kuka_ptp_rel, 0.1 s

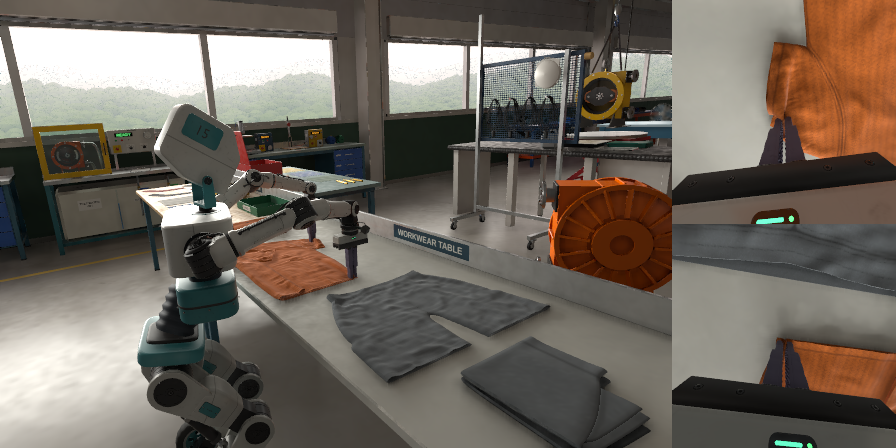R joints 109 -3 -123 51 -53 77 -60, 569 -10 815, 1 1 -100, -97 -25 -1, 6. L joints -59 143 12 48 149 -72 -92, 552 517 814, 0 1 -100, -97 -25 0, 5. Torso joints 211. Base. Camera 70 -1451 1417, 29 92 -25, 95 -31 -5

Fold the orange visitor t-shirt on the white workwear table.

R: PTP_REL {A1 0.04, A2 -0.01, A3 0.03, A4 -0.02, A5 0.01, A6 0.05, A7 0.00}
R: GRIP(7.0)
L: PTP_REL {A1 0.30, A2 -0.07, A3 -0.09, A4 0.29, A5 -0.10, A6 0.01, A7 0.08}
L: GRIP(7.0)
